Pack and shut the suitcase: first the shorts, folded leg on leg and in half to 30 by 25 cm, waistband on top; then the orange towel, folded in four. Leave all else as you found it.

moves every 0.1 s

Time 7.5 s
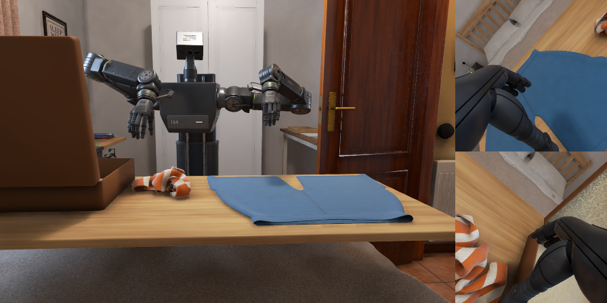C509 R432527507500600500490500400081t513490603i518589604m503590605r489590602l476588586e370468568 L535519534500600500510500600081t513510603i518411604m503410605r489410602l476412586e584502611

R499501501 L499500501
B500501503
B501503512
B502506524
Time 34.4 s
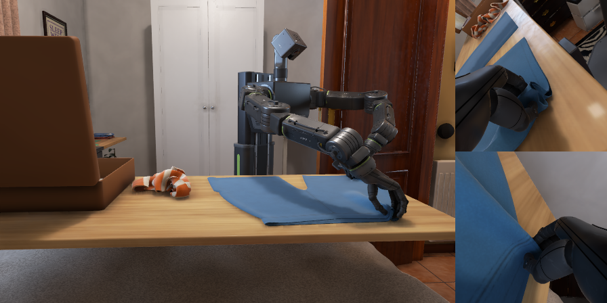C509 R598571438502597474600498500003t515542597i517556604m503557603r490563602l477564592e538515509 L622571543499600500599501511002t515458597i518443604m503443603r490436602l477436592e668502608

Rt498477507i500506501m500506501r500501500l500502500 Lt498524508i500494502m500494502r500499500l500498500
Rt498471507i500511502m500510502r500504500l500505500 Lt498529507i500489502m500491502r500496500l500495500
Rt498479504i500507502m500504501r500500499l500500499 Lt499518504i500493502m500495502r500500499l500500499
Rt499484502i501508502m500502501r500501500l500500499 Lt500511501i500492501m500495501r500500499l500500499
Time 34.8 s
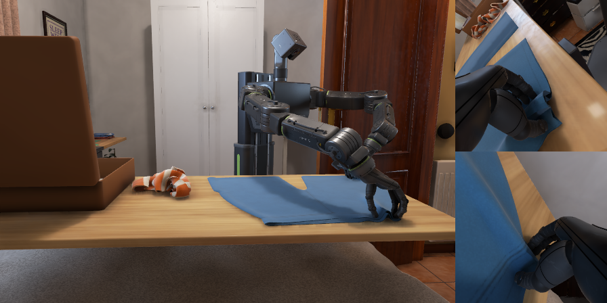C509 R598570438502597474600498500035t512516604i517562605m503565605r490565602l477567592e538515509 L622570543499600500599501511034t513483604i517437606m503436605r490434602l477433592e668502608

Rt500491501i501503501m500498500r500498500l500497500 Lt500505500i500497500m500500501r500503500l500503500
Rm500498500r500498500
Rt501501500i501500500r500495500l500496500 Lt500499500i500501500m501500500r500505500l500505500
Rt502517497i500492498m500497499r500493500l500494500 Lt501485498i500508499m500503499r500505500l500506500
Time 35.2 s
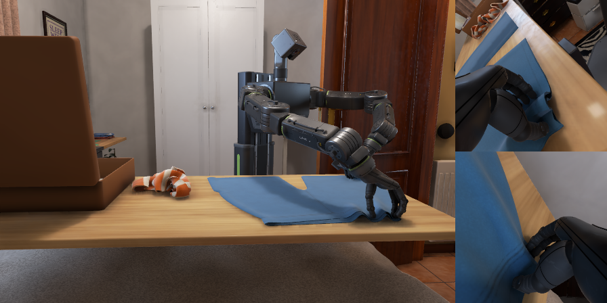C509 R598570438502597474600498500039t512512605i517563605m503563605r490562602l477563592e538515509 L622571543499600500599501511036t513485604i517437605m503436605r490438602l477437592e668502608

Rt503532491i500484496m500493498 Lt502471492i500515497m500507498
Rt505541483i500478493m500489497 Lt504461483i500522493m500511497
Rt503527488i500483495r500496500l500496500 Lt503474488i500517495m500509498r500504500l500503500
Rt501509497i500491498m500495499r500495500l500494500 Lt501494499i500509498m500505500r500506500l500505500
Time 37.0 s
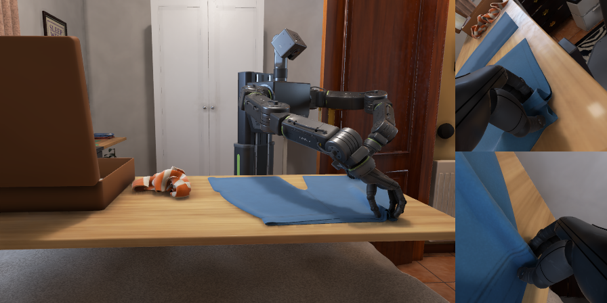C509 R598570438502597474600498500019t512524604i517553605m503556605r490557602l477558592e538515509 L623571543499600500599501511019t513477604i518445605m503444604r490443602l477441592e668502608

Li501495501
Rt501500500i500502501m500499500r500496500l500496500 Lt500498501i500502501m500502501r500504500l500504500
Rt502514496i500494499m500497499r500494500l500494500 Lt501487497i500505499m500502499r500505500l500505500
Rt504528489i499487496m500493498 Lt503472489i499514495m500507497r500505500l500505500
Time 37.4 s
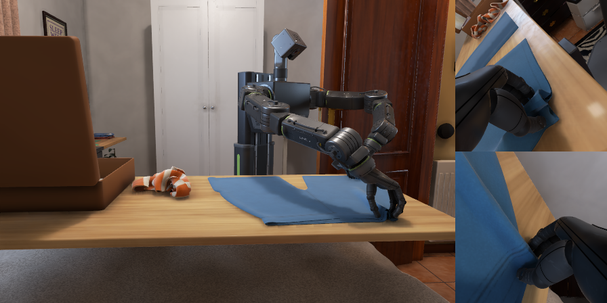C509 R598570438502597474600498500017t512525604i518555605m503555605r490554602l476555592e538515509 L622570543499600500599501511018t513475604i518445605m503445605r489446602l477444592e668502608

Rt505536480i499480492m500490496 Lt505464481i499519492m501511496r500504500l500504500
R499503501t504525486i500484494r500498500 Lt503476487i499515495m501508498
Rt503519490i500486495m501495498r500498500l500498500 Lt503483491i500513496r500502500l500502500
Rt502515493i500488496m501496499 Lt502485493i500512497m500505499r500502500l500502500
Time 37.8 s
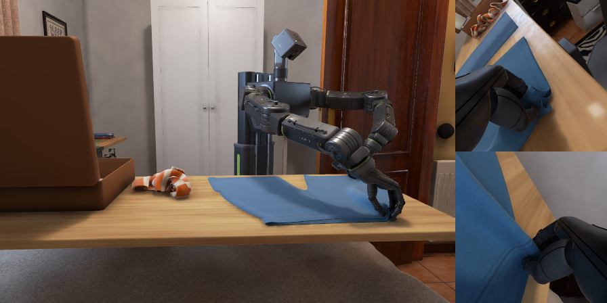C509 R598571438502597474600498500002t514537601i517552604m504552604r490550602l476552592e538515509 L622571543499600500599501511001t514463601i517449604m504449604r490450602l477448592e668502608

Rt502516492i499487496m501495499r500498500l500498500 Lt502484492i500513496m500506498r500502500l500502500
Rt503524486i499482493m500492497 Lt503476486i499518493m500509497r500503500l500503500
Rt504526484i500481492m500491496r500498500l500499500 Lt504474484i499519492
Ri501480492l500498500 Lm500510497r500502500
Rt504526484m500491497 Lt505473483i502520491m500509496l500501500
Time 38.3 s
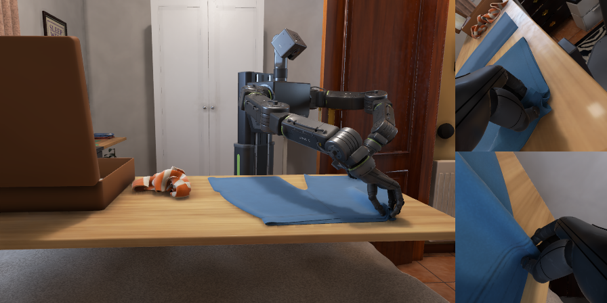C509 R598570438502597474600497500001t516537601i522551604m504552604r490548602l476550592e538515509 L622571543499600500599501511000t513462601i514449604m503451604r489453602l477451592e668502608

Rt502527483m500490496r500499500 Lr500502500l500501500
Rm500489496r500499500 Li501521491m501510496
Ri494481492m501489495r500498500l501499500 Ll500501500
Lt504472482
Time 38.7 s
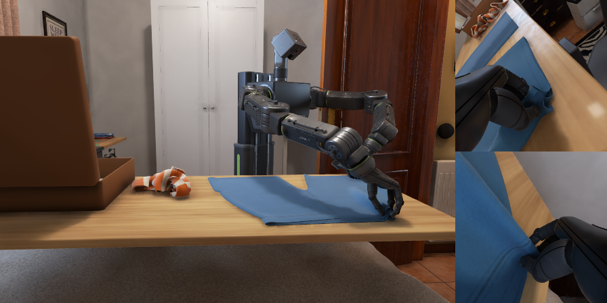C509 R598570438503597474600497500001t516537601i522551605m503551605r490547602l477548592e538515509 L622571543499600500599501511000t515462601i519449605m504451605r489454603l477452592e668502608

Rt502528482i495480491m501489495l500499500 Lr500501499l500501500
Ri498478490l500499500 Li497521491m500511495
Lr500502500l500501500
hold
Rt503528482 Li499522490
hold
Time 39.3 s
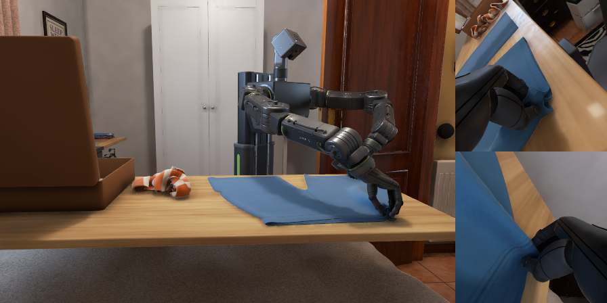C509 R598570438502597474600497500000t515538601i518552605m504550605r490545602l477547592e538515509 L622571543499600500599501511000t513462601i516449605m503451605r489455603l477454592e668502608

R500503501r500499500 L500502500500500500500
R499501501m500489495 L499498500
R499499501 L498492500500500501500
R498496502i498477490 L496486500500500502500
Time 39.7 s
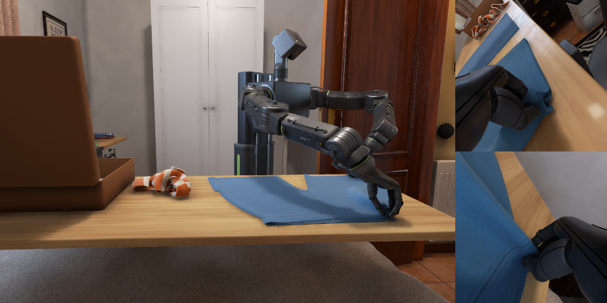C509 R598570438502597474600498500000t515538601i519552605m503550605r490545602l477547592e537514509 L622569543498600500599502511000t513462601i515449605m503452604r489456603l477454592e668501608

R497494502500500501500l500499500 L495482500
R497492502500500502500 L494480500499500502500
R497491502e502494498 L492479500499500502500e500487500
R497491502500500502500e498490499 L491478500e501486499
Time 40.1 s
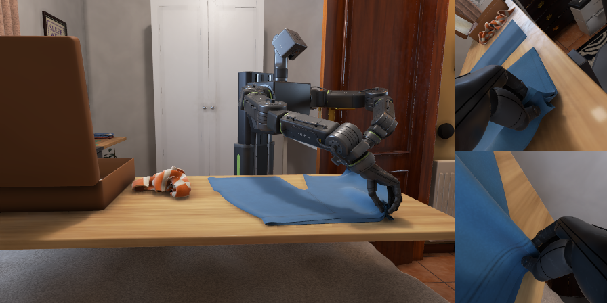C509 R597568438501597475600499500000t515539601i517552606m502549605r490545602l477546592e535513509 L620563542496600499599504511000t513462601i515449605m503452604r489456603l477454592e669499609

R497491502e497491498 L488477500500500502500e498485498
R496492502499500502500 L486477500500500502500t505471482e498486498
R496492502 L483476499500500502500i501523490e497486497
R496492502500500502500 L482476499500500502500l500501500e496485496
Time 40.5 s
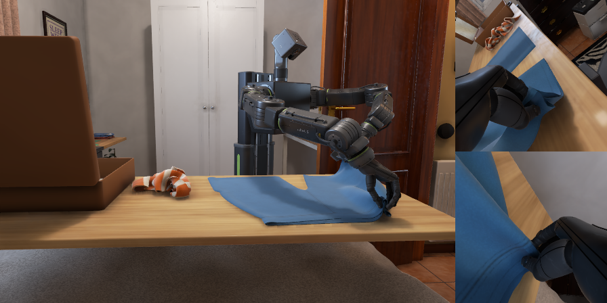C509 R595565438499597474600502501000t515539601i517552606m502549605r490545602l477546592e533511508 L615554542494600499599506511000t514462602i517448606m503452605r489456603l477454592e668494608

R496492502500500502500 L480476499500500502500t505471481m501511495
R496493502500500503500 L479477500500500502500i499524489r500501499
R496493502 L477477500l500501500
R496494502 L477478500m502511495r500502500
